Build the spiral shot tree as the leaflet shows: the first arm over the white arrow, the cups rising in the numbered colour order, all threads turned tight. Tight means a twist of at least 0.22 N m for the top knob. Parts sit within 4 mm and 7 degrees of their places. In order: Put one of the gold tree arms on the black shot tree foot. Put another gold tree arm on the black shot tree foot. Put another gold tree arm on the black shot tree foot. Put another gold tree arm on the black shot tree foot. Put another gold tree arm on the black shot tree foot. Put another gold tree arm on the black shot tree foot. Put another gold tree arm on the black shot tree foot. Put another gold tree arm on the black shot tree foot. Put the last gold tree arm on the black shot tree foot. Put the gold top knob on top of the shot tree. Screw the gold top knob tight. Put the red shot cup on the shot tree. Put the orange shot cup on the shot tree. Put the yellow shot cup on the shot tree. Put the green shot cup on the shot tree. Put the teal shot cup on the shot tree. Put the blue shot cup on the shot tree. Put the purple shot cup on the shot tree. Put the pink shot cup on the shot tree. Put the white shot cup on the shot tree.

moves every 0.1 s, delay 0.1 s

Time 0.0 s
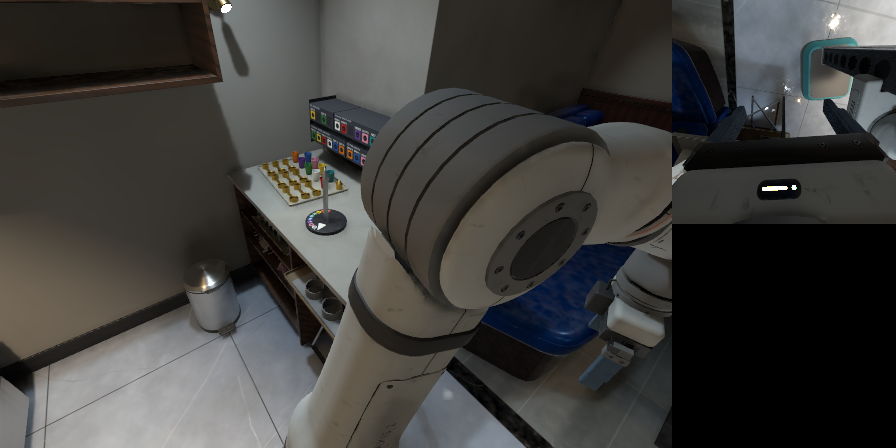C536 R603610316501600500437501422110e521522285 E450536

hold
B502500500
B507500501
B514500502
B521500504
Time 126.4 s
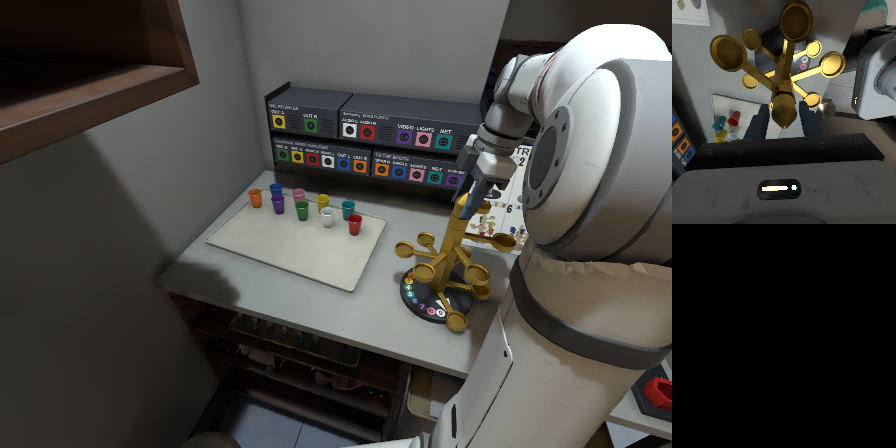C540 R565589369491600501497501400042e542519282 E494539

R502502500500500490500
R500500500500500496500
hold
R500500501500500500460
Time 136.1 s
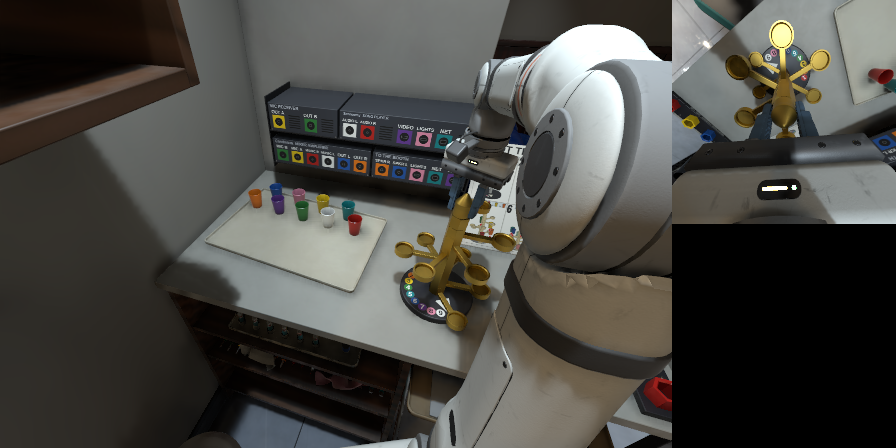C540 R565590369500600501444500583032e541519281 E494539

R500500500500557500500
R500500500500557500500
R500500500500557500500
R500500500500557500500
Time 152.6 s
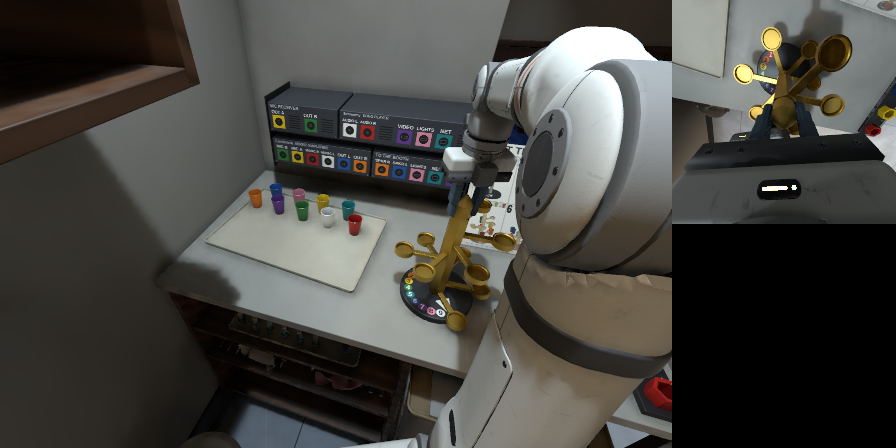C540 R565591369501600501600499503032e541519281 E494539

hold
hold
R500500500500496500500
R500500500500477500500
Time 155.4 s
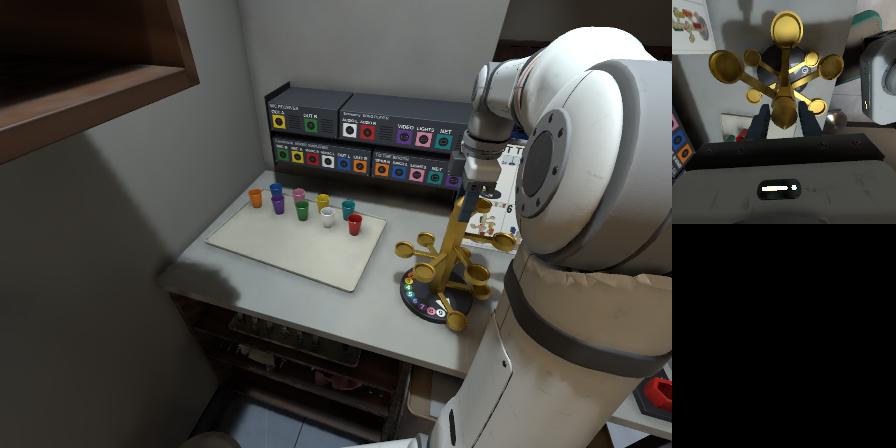C540 R565591369500600500504500400040e541519281 E494539

R500500500500446500500
R500500500500465500500
R500500500500486500500
hold
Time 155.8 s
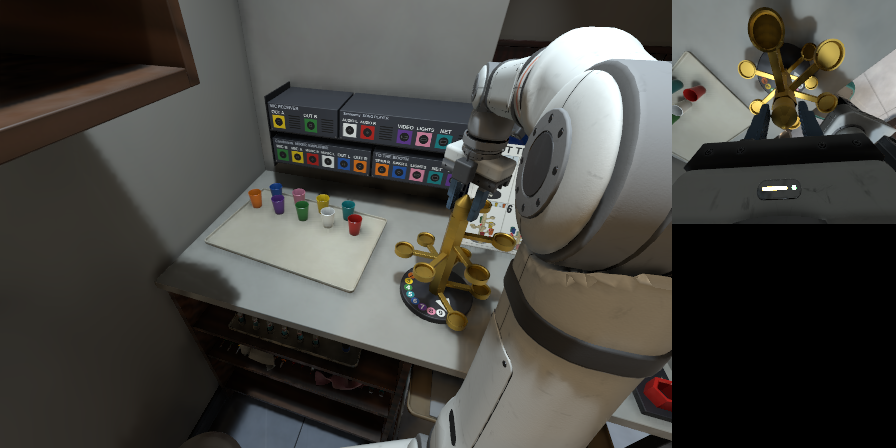C540 R565591369501600500560500420040e541519281 E494539

R500500500500500500460
hold
hold
hold
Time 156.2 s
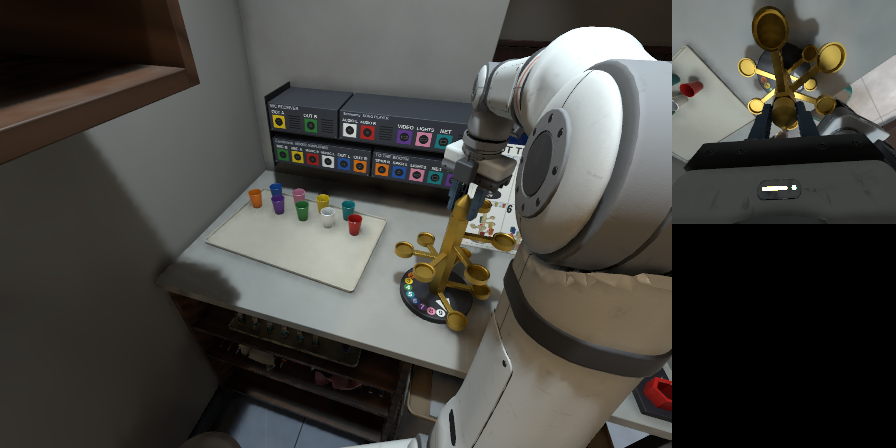C540 R565591369501600500562500421032e541519281 E494539

R500500500500504500500
R500500500500523500500
R500500500500544500500
R500500500500555500500
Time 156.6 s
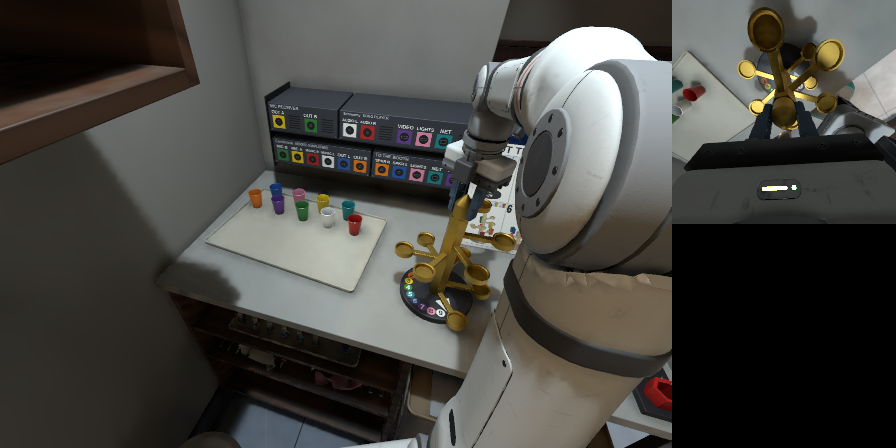C540 R565591369500600500543500410032e541519281 E494539

R500500500500557500500
R500500500500558500500
R500500500500558500500
R500500500500557499500
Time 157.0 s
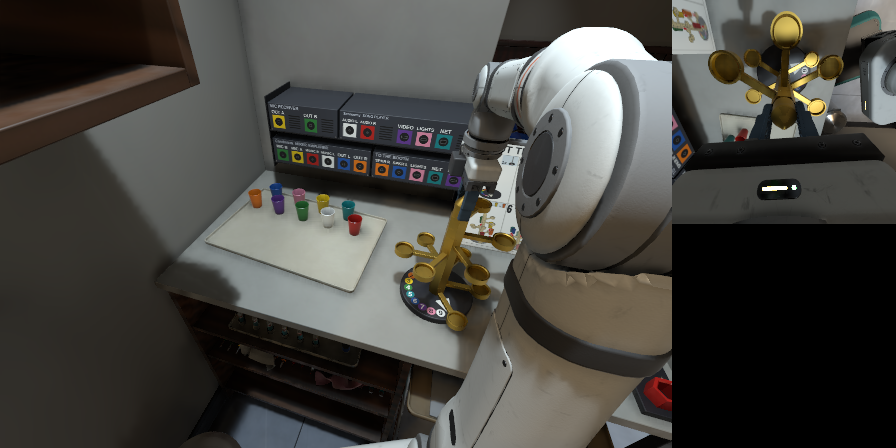C540 R565591369500600500464500407032e541519281 E494539

R500500500500557499500
R500500500500557500500
R500500500500557500500
R500500500500557499500
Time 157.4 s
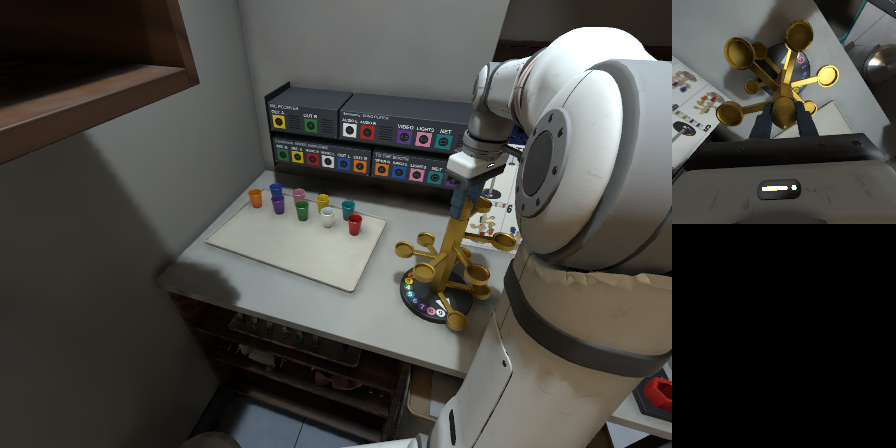C540 R565591369500600500407500463032e541519281 E494539

R500500500500558499500
R500500500500558499500
R500500500500557499500
R500500500500557499500
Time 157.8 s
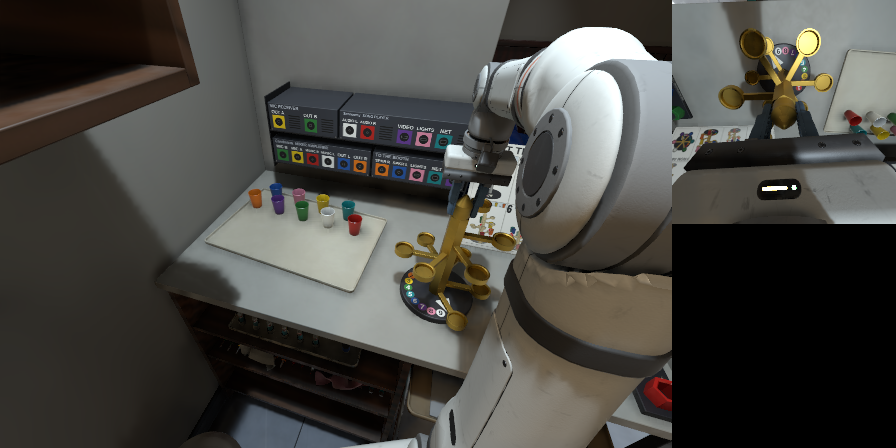C540 R565591369500600500410500543032e541519281 E494539

R500500500500558499500
R500500500500558499500
R500500500500555499500
R500500500499542500500
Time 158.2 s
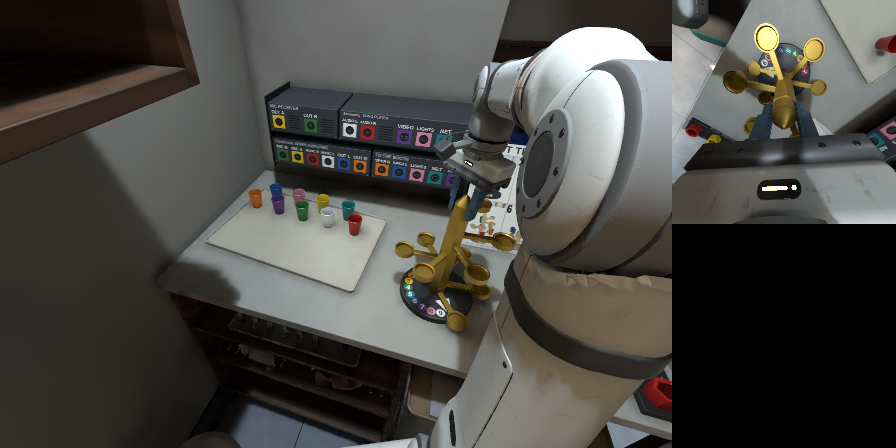C540 R565591369500600501469499595032e541519281 E494539

R500500500499529500500
R500500500500497500500
hold
hold
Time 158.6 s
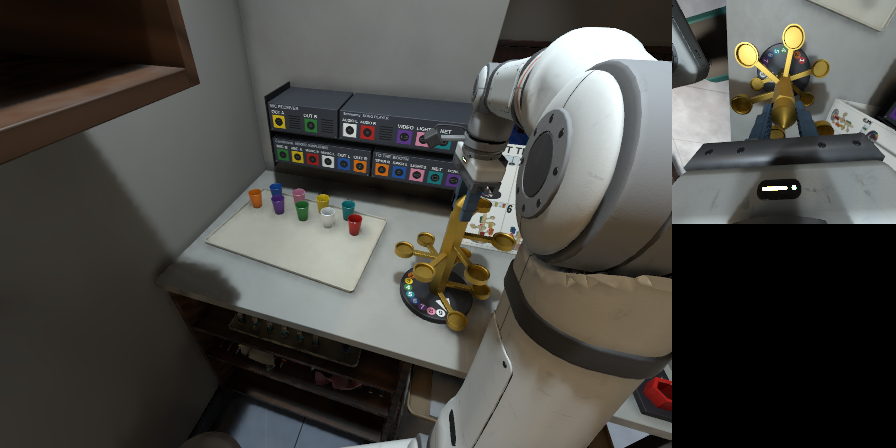C540 R565591369500600501495499600032e541519281 E494539

hold
hold
R500500500500504500500
R500500500500510500500
R500500500500514500500
